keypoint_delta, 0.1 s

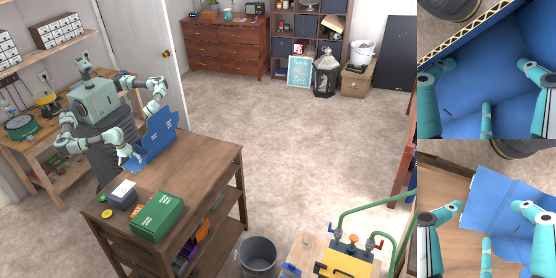R -626 1171 1415, 10 98 15, 66 -18 73, 92, tips 0 -54 147, 47 27 146, -47 27 147. L -488 1197 1630, 0 100 -1, 57 1 82, 115, tips 0 65 146, 57 -33 146, -57 -33 147. Base. Camera 2053, -8 60 80, 99 13 0

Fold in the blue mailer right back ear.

R502503472543503484473491534t500500500i500499500m500501500 L500509501503500505498502497t500501500i500500501m501500500 B500500500
